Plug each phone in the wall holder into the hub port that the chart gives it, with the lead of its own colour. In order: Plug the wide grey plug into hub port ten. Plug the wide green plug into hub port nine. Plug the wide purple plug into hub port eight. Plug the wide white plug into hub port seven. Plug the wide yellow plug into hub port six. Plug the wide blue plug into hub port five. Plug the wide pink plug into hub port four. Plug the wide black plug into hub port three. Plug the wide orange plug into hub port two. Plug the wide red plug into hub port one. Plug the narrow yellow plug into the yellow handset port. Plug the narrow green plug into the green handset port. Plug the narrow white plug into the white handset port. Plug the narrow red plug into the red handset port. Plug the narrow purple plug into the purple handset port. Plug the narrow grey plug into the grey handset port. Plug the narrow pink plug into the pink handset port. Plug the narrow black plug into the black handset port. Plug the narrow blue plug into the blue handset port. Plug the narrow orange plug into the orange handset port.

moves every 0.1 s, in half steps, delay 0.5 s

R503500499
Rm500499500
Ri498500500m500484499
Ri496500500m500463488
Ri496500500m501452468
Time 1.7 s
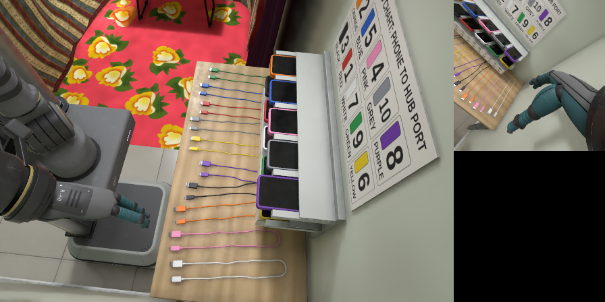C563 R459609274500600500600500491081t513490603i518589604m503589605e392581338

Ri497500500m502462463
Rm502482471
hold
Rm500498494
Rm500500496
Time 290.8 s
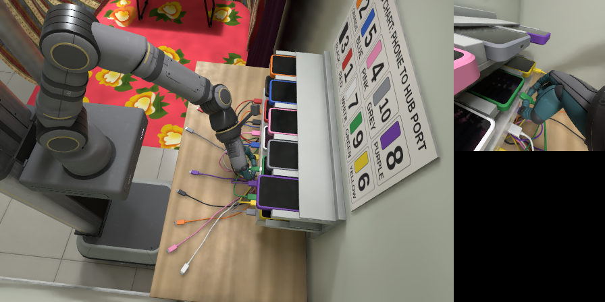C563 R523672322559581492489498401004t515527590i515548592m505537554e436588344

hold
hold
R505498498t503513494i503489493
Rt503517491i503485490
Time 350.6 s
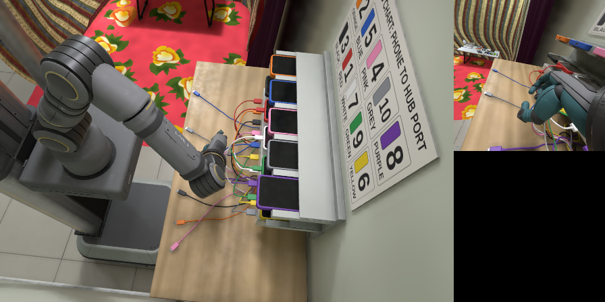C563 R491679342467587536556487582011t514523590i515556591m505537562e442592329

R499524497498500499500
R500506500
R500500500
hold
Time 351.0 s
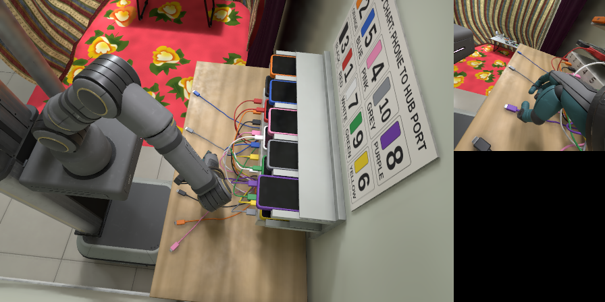C563 R486696332461590518535496594011t514523590i515556591m505537562e452600327

hold
R490506511500494500500
R481516519500488500500
R478528522500486500500
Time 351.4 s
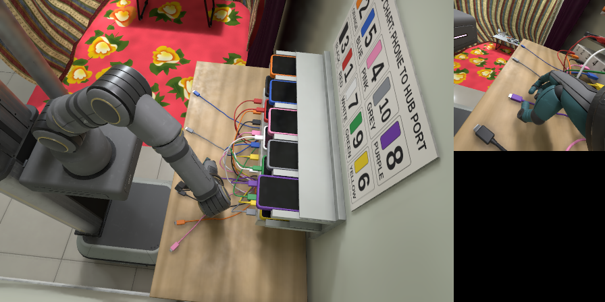C563 R485702331461590517534497594011t514523590i515556591m505537562e455603326

R484536516500488500500
R491534508
R497528503
R500516500
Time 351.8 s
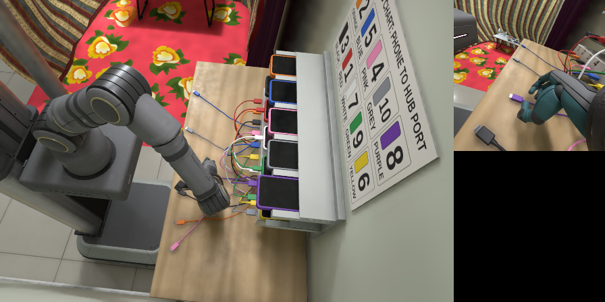C563 R484703332461591516533498594011t514523590i515556591m505537562e455603326

R500508500
Rt500500501
hold
hold
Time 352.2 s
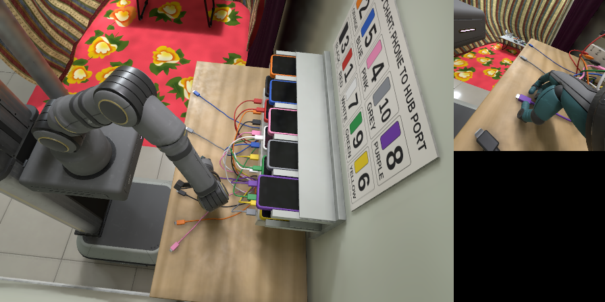C563 R482708335460590514527497596011t514523590i515556591m505537562e457605327

Rt500504501i501495500
R500504500
Ri500495500
Rt499503500i500495500
Ri500495500
hold
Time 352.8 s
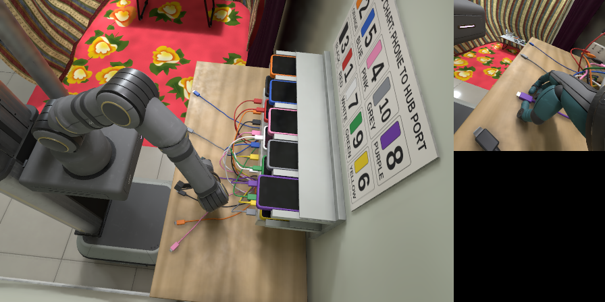C563 R482709335460591513527498596011t515523590i515556591m505537562e458606327

R500502500t499499500i500499499
R498500499t499503499i500497498m500500498
R498494499t500506497i501494496m500500497
R500488500
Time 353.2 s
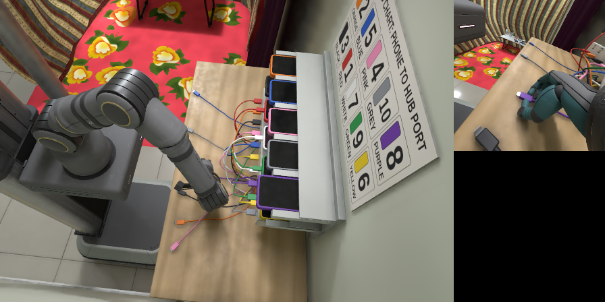C563 R482709335460591513527498596004t516526590i515550592m505537562e458606327

R500482500t500506498i501494498m500500497
R500478500t500503499i501496499m500500497
R501476498i501497499
R501474498t500503499m500500497
R500478500
